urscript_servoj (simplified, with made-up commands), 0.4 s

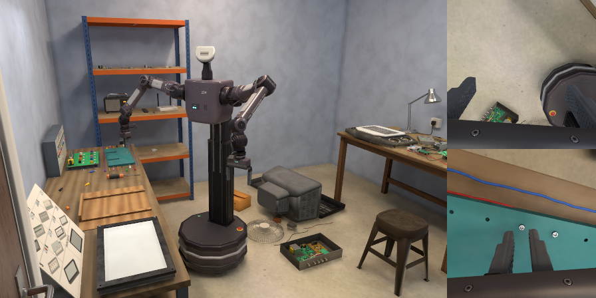R joints 13 104 -82 76 -23 28 98, 148 -710 819, 0 0 -100, 29 96 0, 18. L joints -49 122 13 95 -48 17 119, 439 455 897, 0 0 -100, 0 -100 0, 110. Torso joints 763. Base. Camera 1763 1190 1525, -81 -51 -29, -53 85 0
right: servoj([0.2254, 1.8228, -1.4340, 1.3184, -0.3989, 0.4809, 1.7056])
right: rq_move(214)
left: servoj([-0.8577, 2.1221, 0.2344, 1.6654, -0.8451, 0.2885, 2.0816])
left: rq_move(0)
set_torso([0.763])
set_base([0.000, 0.000, 0.0000])

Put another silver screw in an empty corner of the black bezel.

right: servoj([0.2174, 1.7397, -1.4504, 1.2510, -0.3720, 0.4669, 1.7098])
set_base([0.000, 0.000, 0.0002])
